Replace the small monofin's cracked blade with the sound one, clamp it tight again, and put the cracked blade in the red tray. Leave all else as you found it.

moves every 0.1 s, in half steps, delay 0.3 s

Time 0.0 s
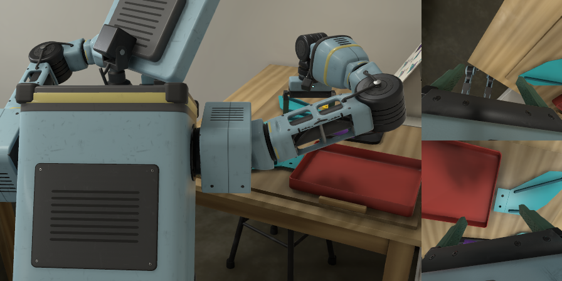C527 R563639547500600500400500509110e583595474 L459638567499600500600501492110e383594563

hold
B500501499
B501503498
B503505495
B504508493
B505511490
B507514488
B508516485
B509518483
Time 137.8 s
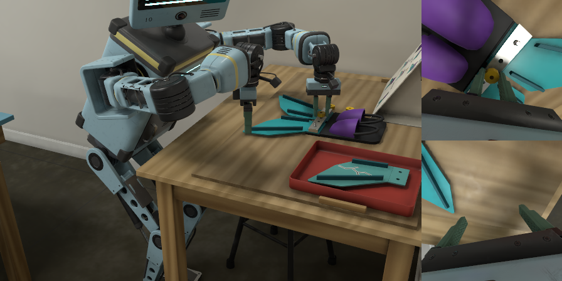C527 R522651574500600500494500400110e471606517 L591668624500600500401500512028e567614697

L499504502501616498500e500498500
L499506502501616498500
L499506502501616498500
L499506502501616498500
L499506502499616497500
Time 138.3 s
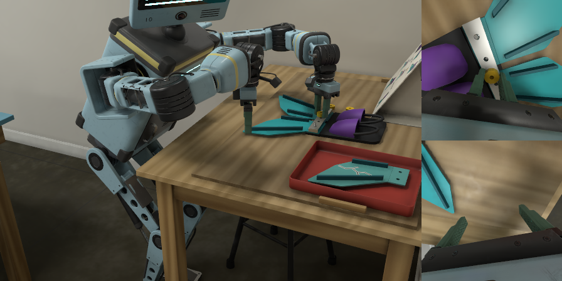C527 R522651574500600500494500400110e471606517 L591668624499600500460500592028e567615697

L499506502499616497500
L499504502501614498500
L499504502501614498500e499498502
L499504502500616500500
L499504502501616498500
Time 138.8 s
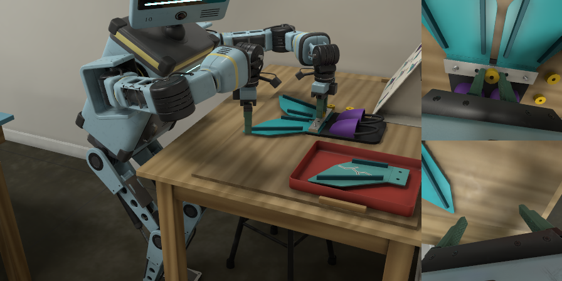C527 R522651574500600500494500400110e471606517 L591668624500600500562500579028e567616697

L499504502501616498500
L499504502501616498500
L499504502501616498500
L499504502501616498500
L499504502501614498500
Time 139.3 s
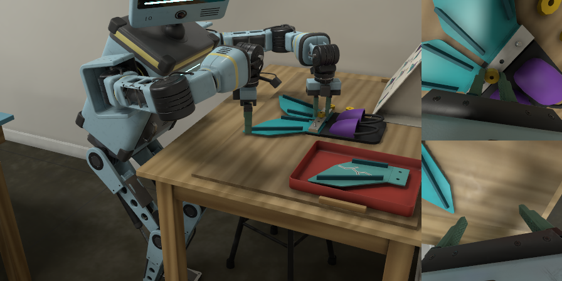C527 R522651574500600500494500400110e471605517 L591668624500600499599500484028e567616697

L499504502501614496500e500494500
L499504502501616496500
L499504502499616497500
L499504502498616499500
L499504502500616500500
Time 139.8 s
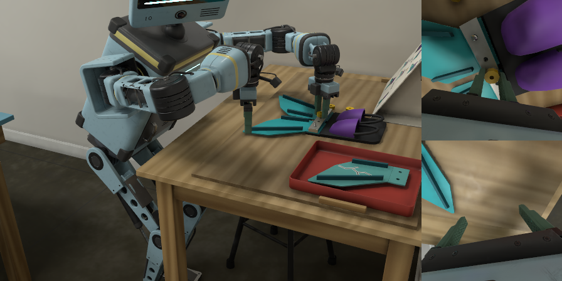C527 R522651574500600500494500400110e471605517 L591668624500600500534500406028e567617697

L499504502501610498510
L499502502500538500500
L499502502500448500500
L502498501500400500500e500490500
L500498500500388500500
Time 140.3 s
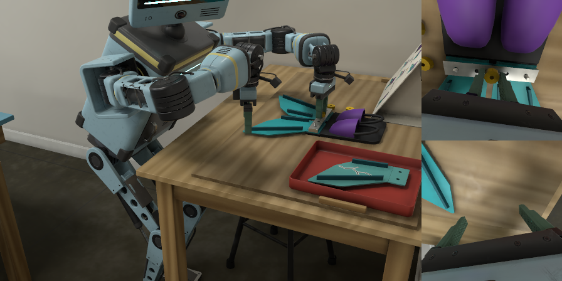C527 R522651574500600500494500400110e471605517 L591668624500600500440500420036e567617697

L501496498497386501500
L501496498497386501500
L500498500499384502500
L500500500499386502500
L500500500500386500500
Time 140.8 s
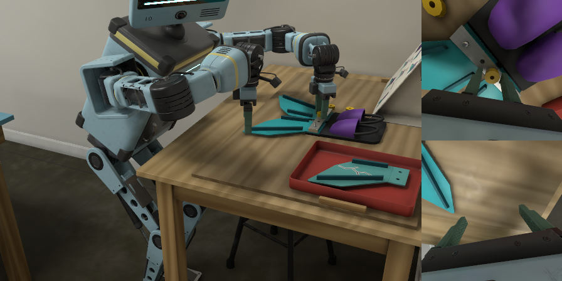C527 R522651574500600500494500400110e471605517 L591668624500600500529500404038e567617697

L500500500500386500500e500492500
L500500500499386502500
L500500500499386502500
L499500502499386502500
L500500500500386500500
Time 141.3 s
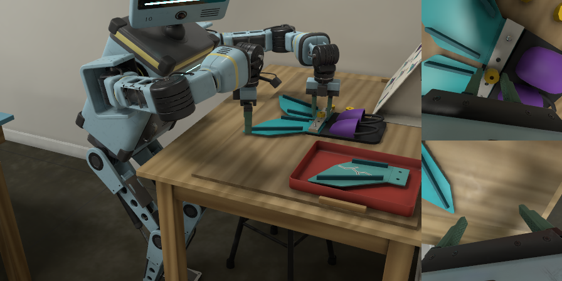C527 R522651574500600500494500400110e471605517 L591668624500600500598500479038e567616697

L500500500500386500500e500494500
L500500500499386502500
L500500500499386502500
L500498500499386502500
L500500500499386502500e501494498
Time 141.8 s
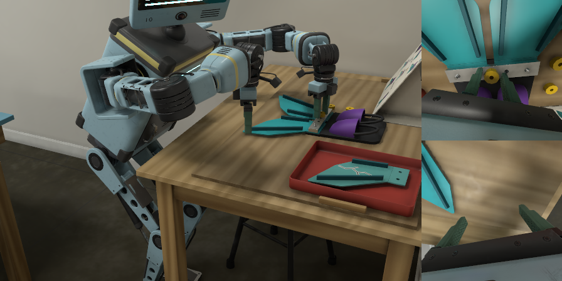C527 R522651574500600500494500400110e471606517 L591668624500600500565500576038e567616697

Re498496499 L500500500499386502500
L500500500502386501500
L500498500500386500500
L500504500499386502500
L502500501499386502500
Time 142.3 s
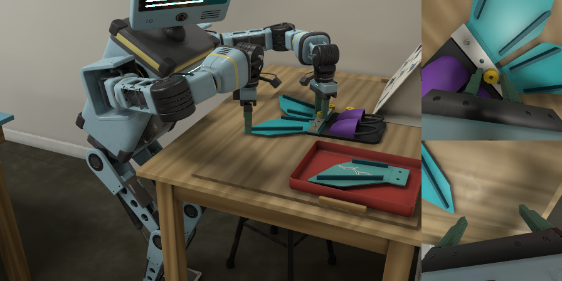C527 R522651574500600500494500400110e471606517 L591667624500600499465501594038e567614698

L500500500499386502462
L500500500500446500500
L500500500500536500500
L500500500500596500500
L500502500501614498500e499502502
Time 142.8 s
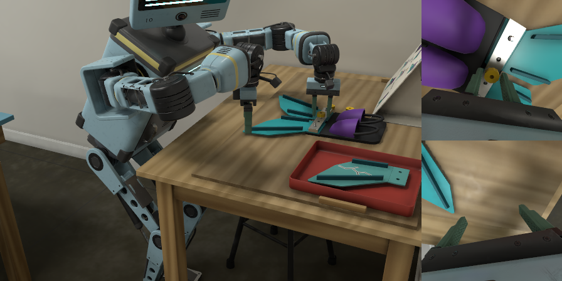C527 R522651574500600500494500400110e471605517 L591668624500600500402500519030e567614697

L500504500501614498500
L500504500501614498500
L499506502501614498500
L499506502501614498500
L499508502501614498500e500498500
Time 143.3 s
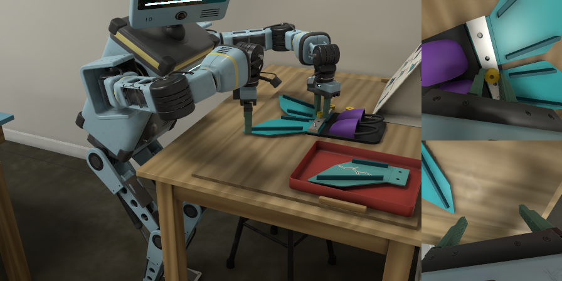C527 R522651574500600500494500400110e471605517 L591668624500600500453500588028e567615697

L499508502501614498500
L499508502501614498500
L499508502501616498500
L499508504503616499500
L499508504503614499500
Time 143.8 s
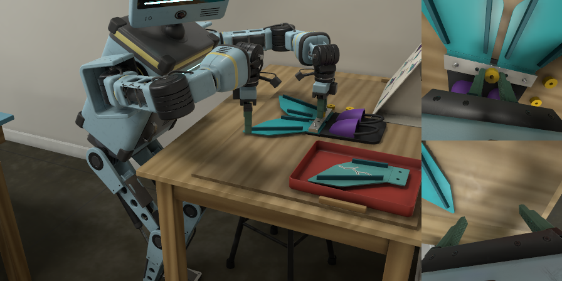C527 R522651574500600500494500400110e470605517 L591668624500600499555500584028e567615697

L499506504503614499500
L499506504501614498500
L501506504501614498500e500496500
L501506504501614498500
L501506503501614496500
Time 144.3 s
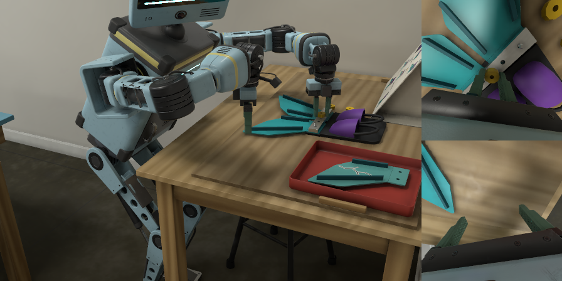C527 R522651573500600500494500400110e470605517 L591668624499600499600501492028e567616697

L501506503501614496500
L501506503501614498500
L501506503501614498500
L501506503499614497500
L501506503500614500500
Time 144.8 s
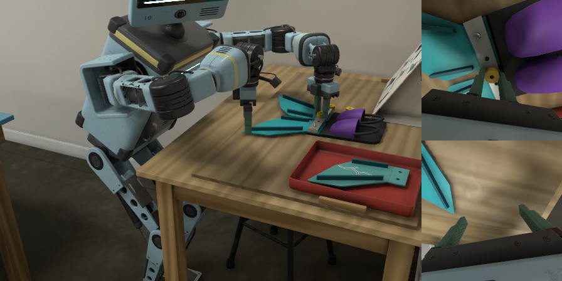C527 R522651574500600500494500400110e470604517 L591668624500600500541500409028e567616697

L501506503500614500500
L501506503501594498500
L502506501500548500500
L502506501500514500500
hold
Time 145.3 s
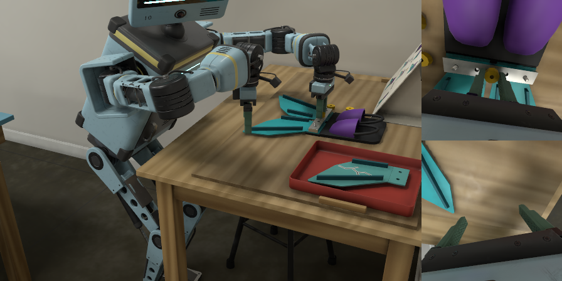C527 R522651574500600500494500400110e470604517 L591668624500600500441500419028e567618697

hold
L502504501500450500510
L502504501500404500500
L502502501500386500500
L500498500499384502500
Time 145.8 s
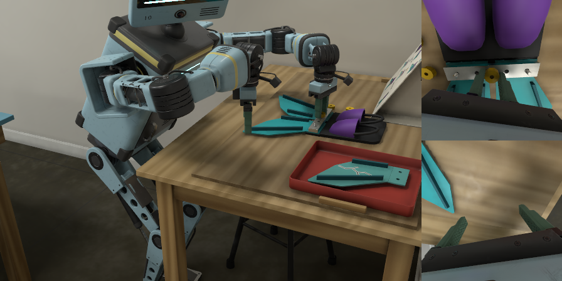C527 R522651574500600500494500400110e470604517 L591668624500600500434500425028e567618697

L498498499499386502500
L498498499499386502500e500494500
L500498500500386500500
L499500502500386500500
L500500500499386502500
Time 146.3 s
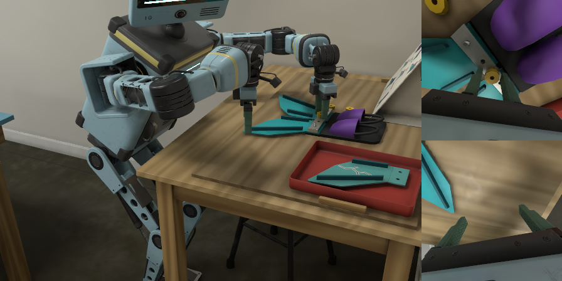C527 R522651574500600500494500400110e470604517 L591668624500600500533500406038e567619697

L500500500499386502500
L500500500499386502500
L500500500500386500500e499494502
L500500500500386500500
L500500500499386502500
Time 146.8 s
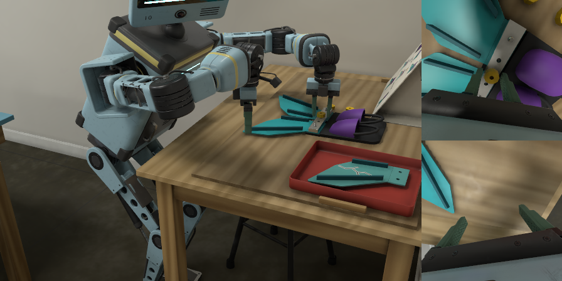C527 R522651574500600500494500400110e470604517 L591668624500600500599500484038e567618697

L500500500499386502500
L500500500500386500500
L500500500500386500500e500494500
L500500500499386502500
L500500500499386502500
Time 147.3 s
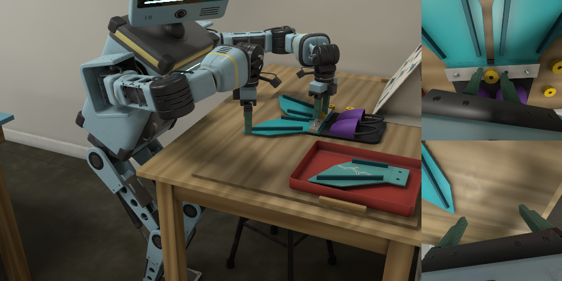C527 R522651574500600500494500400110e470604517 L591668624500600500562500579038e567618697

L500500500499386502500
L500500500500386500500
L500500500500386500500
L500500500499386502500e501494498
L500500500499386502500
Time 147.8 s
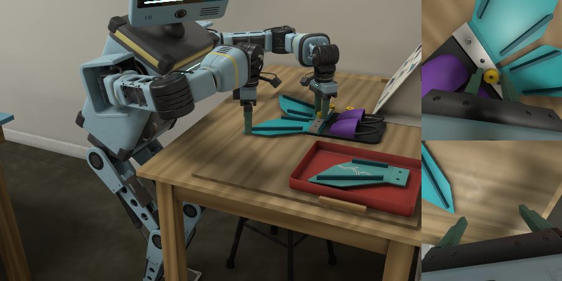C527 R522651574500600500494500400110e470604517 L591668624500600499461500592038e567618697

L500500500499392502462
L500500500499462502500
L502500501500552500500
L500502500501602498500
L500502500501614498500
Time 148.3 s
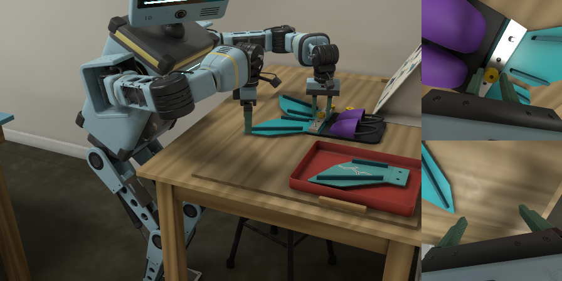C527 R522651574500600500494500400110e470604517 L591668624500600499402500518030e567617698

L500504500501616498500e499498502
L499504502501614498500
L499506502501614498500
L499508502501614498500
L499508502499614497500
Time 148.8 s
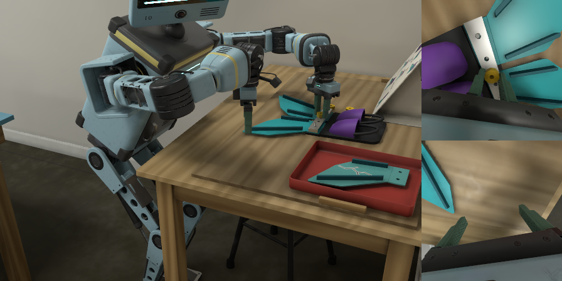C527 R522651574500600500494500400110e470604517 L591668624499600500457500590029e567617697

L499508502499614497500
L499508502501616498500e499498502
L499508502501616498500
L499508502501614498500
L499508502501614498500
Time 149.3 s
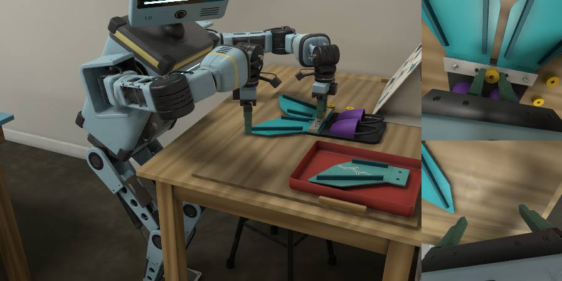C527 R522651574500600500494500400110e470604517 L591668624500600500558500581029e567618697

L499508504501614498500
L501508504501614498500
L501506503501614498500
L501506503501614498500
L501506503501614496500e500496500
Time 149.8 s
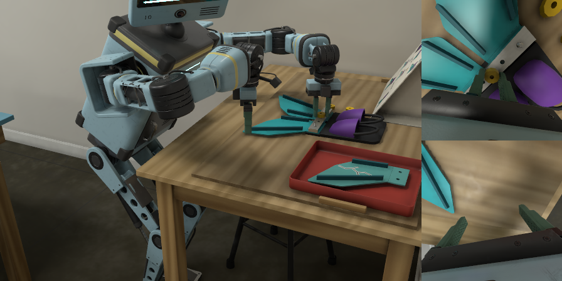C527 R522651574500600500494500400110e470604517 L591668624500600499599500488029e567618697

L501506503501614496500
L501506503499614497500
L501506503499614497500
L501506503499614497500
L501506503499614497500
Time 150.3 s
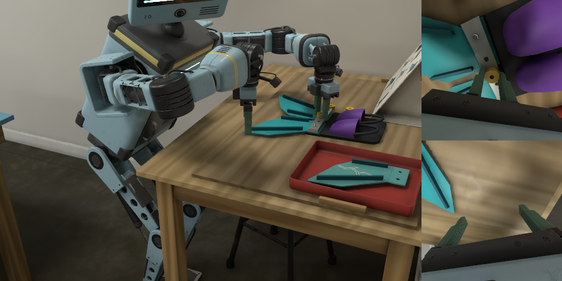C527 R522651574500600500494500400110e470604517 L591668624499600500537500407029e567618697

L501506503499614497510
L502506501499556497500
L500502500500464500500e500494500
L500496500500404500500
L500496500500388500500
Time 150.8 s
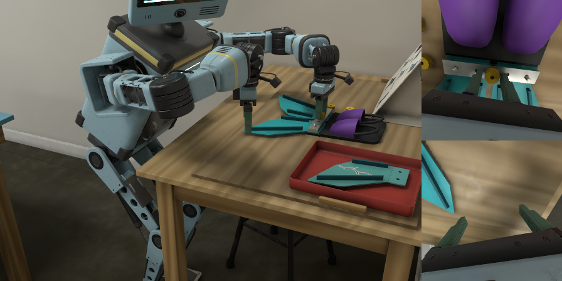C527 R522651574500600500494500400110e470604517 L591669624500600500441500419039e567619697

L500498500499386502500
L500500500499386502500
L500498500499386502500
L500498500500386500500e500494500
L500500500500386500500
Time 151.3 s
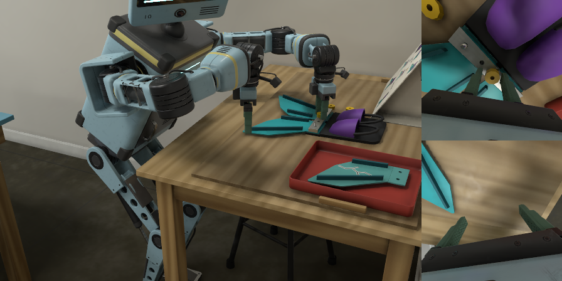C527 R522651574500600500494500400110e470604517 L591668624500600500525500403039e567618697

L500500500500386500500
L500502500499386502500
L500500500499386502500
L500500500500386500500e500494500
L500500500500386500500
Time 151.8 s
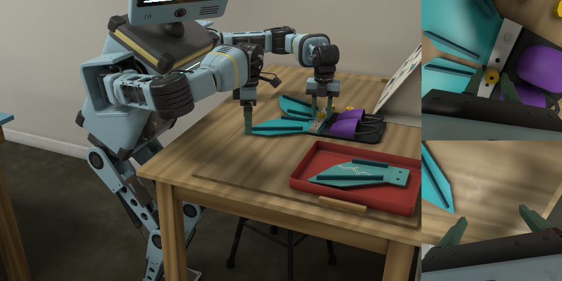C527 R522651574500600500494500400110e470604517 L591668624500600500597500475039e567618697

L500500500500386500500
L500500500499386502500
L500500500499386502500
L500500500499386502500e501494498
L500500500500386500500
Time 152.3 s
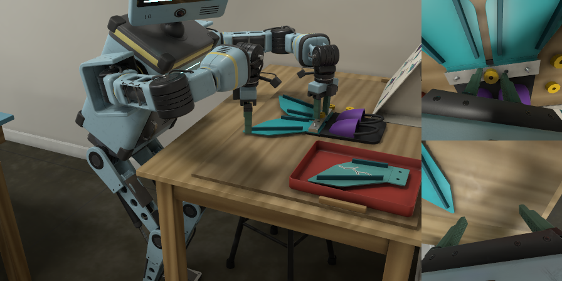C527 R522651574500600500494500400110e470604517 L591668624500600500568500573039e567618697

L500500500500386500500
L500500500499386502500
L500500500499386502500
L500500500499386502500e501494498
L500500500500386500500
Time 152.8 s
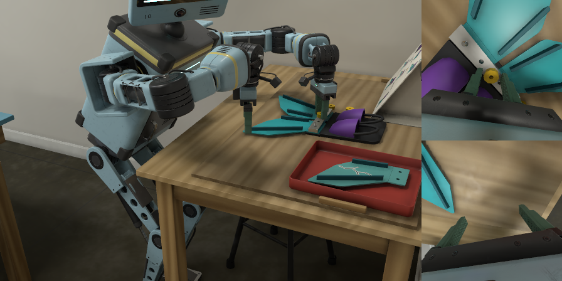C527 R522651574500600500494500400110e470604517 L591668624500600500469500595039e567617697

L500500500500386500500
L500500500499406502500
L500500500499452502500
hold
L500500500500498500500
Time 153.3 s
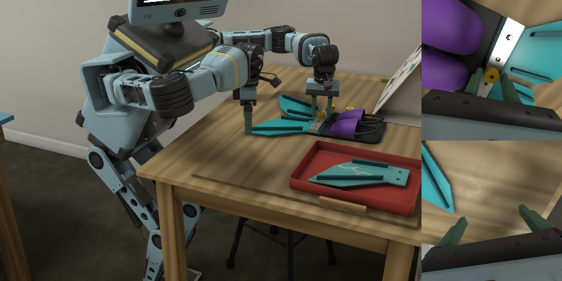C527 R522651574500600500494500400110e470604517 L591668624500600500402500521039e567617698

L500500500
hold
L500500500500522500461
L500500500500568500500
L500500500501602498500
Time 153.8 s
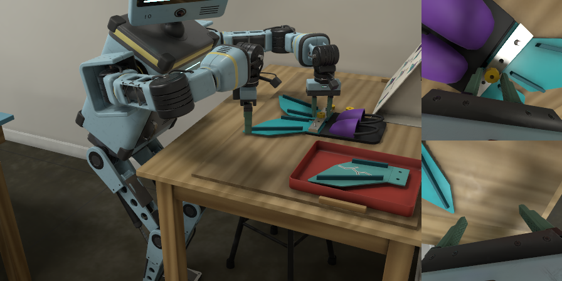C527 R522651574500600500494500400110e470604517 L591668624500600499400500507039e567617698

L500502500501612498500
L500504500501614498500
L498504499501614498500e501496498
L498506499501614498500
L497506501501614498500
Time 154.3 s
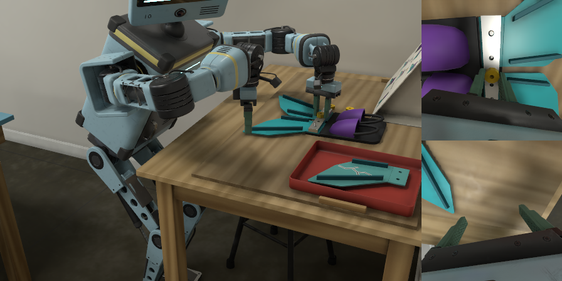C527 R522651574500600500494500400110e470604517 L591668624500600500432500574028e567618697

L497508501501616498500
L497508501500616500500
L497508501500614500500
L497508503501614498500
L499508504501614498500
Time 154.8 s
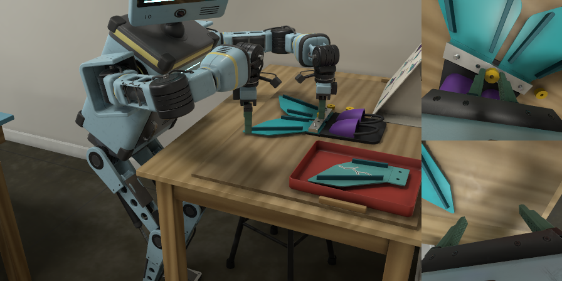C527 R522651574500600500494500400110e470604517 L591668624500600500532500595028e567618697

L499508504503614499500e501498498
L499508504503614499500e501496498
L499508504503614499500
L501506504501614498500
L501506504501614498500
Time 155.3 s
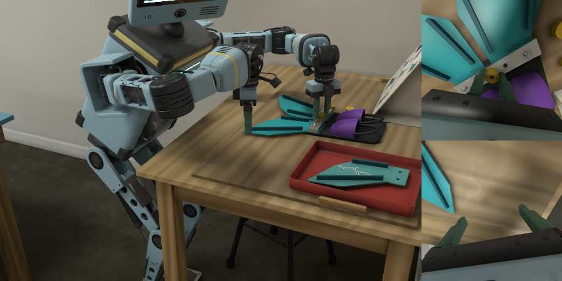C527 R522651574500600500494500400110e470604517 L591668624500600499598501518028e567618697

L501506504501614496500
L501506503501614496500
L501506503501614498500
L501506503499614497500
L503506503499614497500e501496504
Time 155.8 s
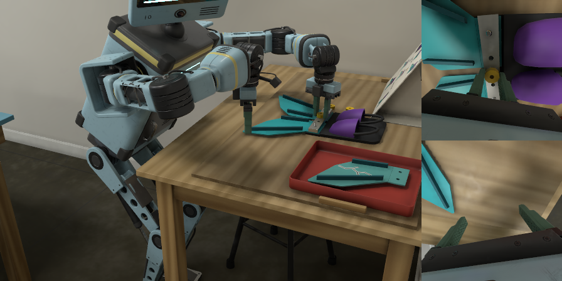C527 R522651574500600500494500400110e470604517 L591669624499600500563500422028e567618697

L503506503501614498500
L501506503501614498500
L502506501501586498510
L502504501500502500500
L502500501500424500500
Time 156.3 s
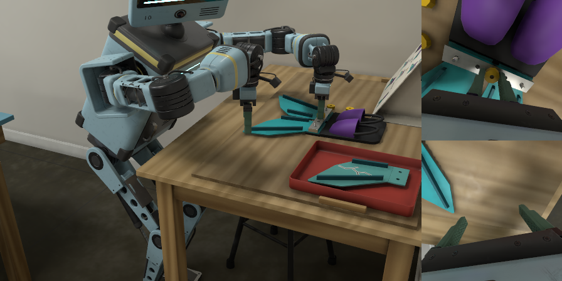C527 R522651574500600500494500400110e470604517 L591669624500600500462500407028e567618697

L500498500500390500500
L500498500499386502500e500494500
L500498500499386502500
L500498500500386500500
L500500500500386500500
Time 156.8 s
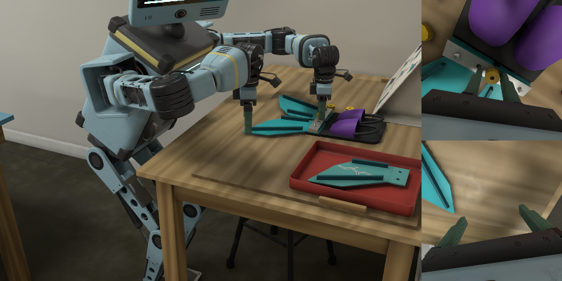C527 R522651574500600500494500400110e470604517 L591669624500600500495500400038e567619697

L500500500499386502500
L500500500499386502500
L500500500500386500500e499494502
L500500500500386500500
L500498500499386502500
